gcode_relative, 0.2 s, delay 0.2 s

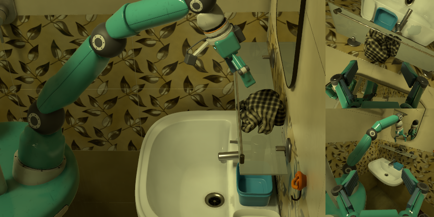R 308 -99 1288, -4 100 -7, 99 5 12, 96. L 520 527 1255, 38 26 -89, -86 46 -23, 96. Camera 1249 -324 2030, -61 50 -61, 66 75 -5

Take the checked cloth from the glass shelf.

G4 P0
